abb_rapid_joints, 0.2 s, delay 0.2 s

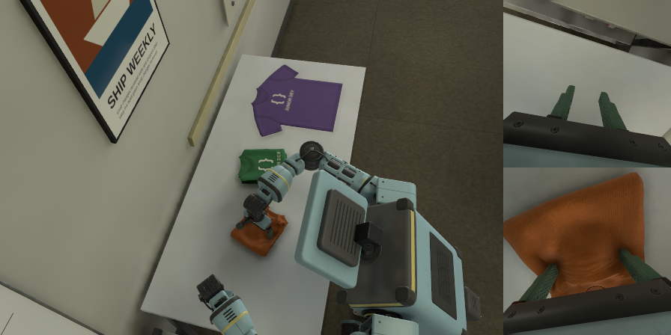R joints 132 33 -97 91 -86 86 -3, 575 -161 23, 1 1 -100, 87 -49 0, 106. L joints 134 27 -88 68 96 -95 -49, 649 191 96, 1 -4 -100, 100 -1 2, 43. Torso joints 246. Base. Camera 298 553 1638, 19 -52 -83, -98 -19 -10
T_ROB_R: MoveAbsJ [132.3,32.8,-96.7,91.3,-85.5,85.7,-2.6], vmax, fine, tool0;
T_ROB_R: g_MoveTo 105.9;
T_ROB_L: MoveAbsJ [134.2,27.3,-88.4,68.3,95.6,-94.9,-49.3], vmax, fine, tool0;
T_ROB_L: g_MoveTo 43.0;
Set_torso [246.2];
Set_base [0.0,0.0,0.0];

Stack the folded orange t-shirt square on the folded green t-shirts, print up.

T_ROB_R: MoveAbsJ [132.3,34.2,-96.8,92.6,-85.9,85.7,7.3], vmax, fine, tool0;
T_ROB_L: MoveAbsJ [134.2,27.3,-88.4,68.2,95.6,-94.9,-49.3], vmax, fine, tool0;
